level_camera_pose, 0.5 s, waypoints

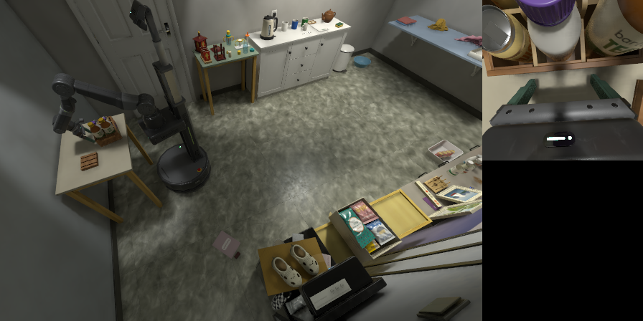R -1211 1152 1031, 30 93 20, 56 0 -83, 110. Base. Camera 1949, -1 83 56, 100 1 0
R197788508530593520556500417110 B500500500

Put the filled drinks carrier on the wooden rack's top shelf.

R202789511529593521556501417110
